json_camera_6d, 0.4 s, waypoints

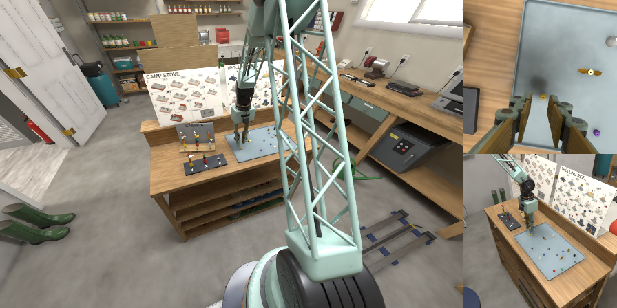R 61 -86 1018, -1 73 69, 94 -23 26, 28. Camera 1582, 0 -71 -70
{"arm": {"position": [0.061, -0.086, 1.018], "rotation": [-0.345, -0.649, 0.678, 0.939, -0.229, 0.258], "gripper": 0.028}}

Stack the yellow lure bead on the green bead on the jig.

{"arm": {"position": [0.067, -0.056, 1.053], "rotation": [-0.345, -0.658, 0.670, 0.939, -0.241, 0.247], "gripper": 0.028}}
